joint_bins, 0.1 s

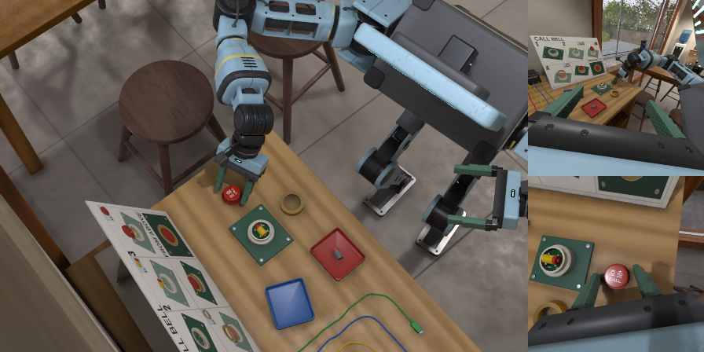R joints 145 57 -96 111 -102 71 46, 612 -261 828, 51 9 -86, 20 -98 1, 59. L joints 94 46 4 141 -81 76 14, 395 165 1054, 45 -87 -20, -89 -44 -10, 110. Torso joints 198. Base. Camera 1127 283 2481, -32 -28 -90, -64 77 -1

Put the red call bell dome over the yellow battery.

128 128 128 128 128 128 128 64 128 128 128 128 128 128 128 255 128 128 128 128
